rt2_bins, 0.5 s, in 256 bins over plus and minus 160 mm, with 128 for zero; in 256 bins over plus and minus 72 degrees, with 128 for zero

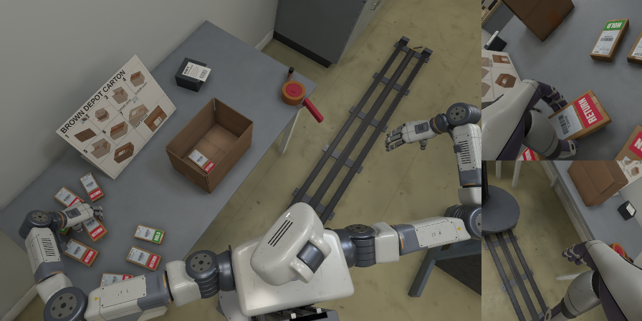R 379 -546 234, -4 -17 -98, 23 96 -17, 96, tips 15 -12 123, 21 106 124, 4 107 125, -12 107 122, -28 104 102. L 340 633 63, -3 5 -100, -54 84 5, 53, tips 15 -9 125, 24 -77 125, 6 -77 125, -10 -40 60, -21 -40 54. Base. Camera 8 160 1227, 39 -10 -92, -17 -98 3

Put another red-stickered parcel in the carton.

0 128 128 128 128 128 128 0 128 128 128 128 128 128 128 128 128 128 128 128 128 128 128 128 127 134 128 128 128 155 128 127 128 128 128 128 128 128 128 128 127 126 127 127 126 128 128 128
